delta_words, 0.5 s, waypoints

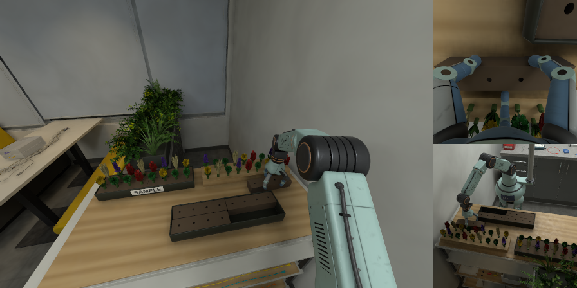R 299 602 554, 0 100 -1, -95 0 31, 92, tips 0 -54 147, 47 27 147, -46 27 147. Base. Camera 660, 0 54 84, 100 0 0

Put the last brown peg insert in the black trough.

R right 0 tipaway 0 close 15t500509500i494497500m505497500 B500500500
